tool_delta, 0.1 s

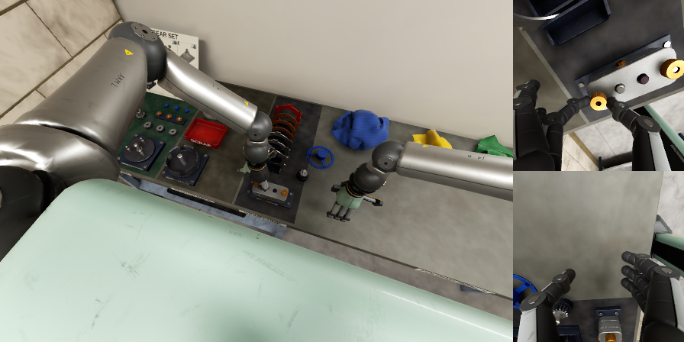R 298 708 234, 0 100 0, -32 0 -95, 70, tips 0 -45 145, 23 43 147, 0 43 147, -23 43 147. L 0 706 318, 0 100 0, 66 0 -75, 20, tips 0 20 145, 23 -88 139, 0 -18 146, -23 -88 140. Base. Head 19 62. Camera 1638, 0 88 47, 100 0 0

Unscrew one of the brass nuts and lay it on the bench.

R500500500500500500501t500500500i500500500m500500500r500500500 L500500499500501448485t500488496i500506504m500518493r500505503 B500500500
